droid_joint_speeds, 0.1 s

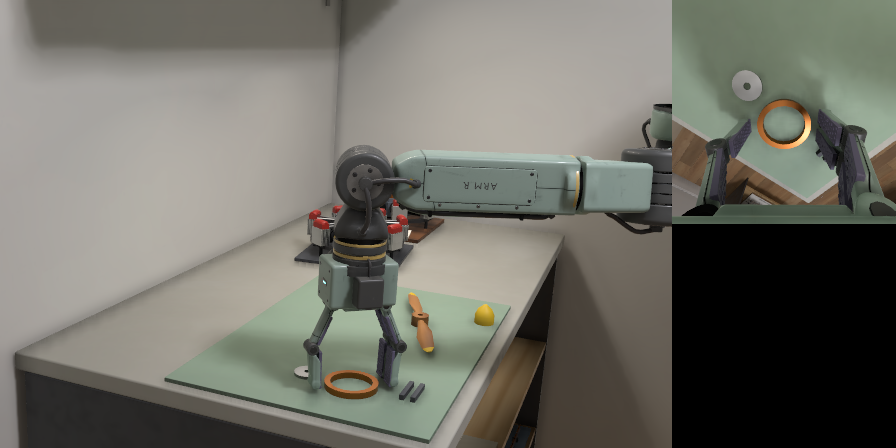R joints -90 96 93 67 83 89 72, 583 531 24, 0 0 -100, -76 -65 0, 82. Torso joints 618. Base. Camera 262 1408 442, 36 -90 -24, -92 -38 5

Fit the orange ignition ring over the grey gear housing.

[0.00, 0.00, 0.00, 0.00, 0.00, 0.00, 0.00, 0.55, 0.000, 0.000, 0.000, 0.00]
